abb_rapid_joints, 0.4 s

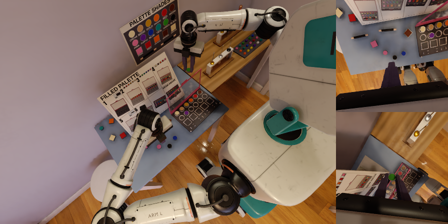R joints 108 14 -98 66 -72 93 -67, 542 -68 208, 0 2 -100, -88 -47 -1, 25. L joints 100 68 -87 129 101 -97 61, 341 271 152, 0 0 -100, 0 -100 0, 0. Torso joints 280. Base. Camera 115 289 857, 41 -16 -90, -60 -79 -13
T_ROB_R: MoveAbsJ [108.2,13.7,-97.6,65.8,-71.8,93.5,-66.7], vmax, fine, tool0;
T_ROB_R: g_MoveTo 24.7;
T_ROB_L: MoveAbsJ [100.0,68.5,-86.9,128.9,100.7,-97.1,61.3], vmax, fine, tool0;
T_ROB_L: g_MoveTo 0.0;
Set_torso [280.1];
Set_base [0.0,0.0,0.0];

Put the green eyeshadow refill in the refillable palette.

T_ROB_R: MoveAbsJ [111.9,21.0,-96.9,88.6,-70.8,91.8,-66.9], vmax, fine, tool0;
T_ROB_R: g_MoveTo 19.8;
T_ROB_L: MoveAbsJ [100.2,68.4,-86.8,128.9,100.8,-97.2,61.4], vmax, fine, tool0;
Set_torso [278.9];
Set_base [-0.1,0.0,0.0];
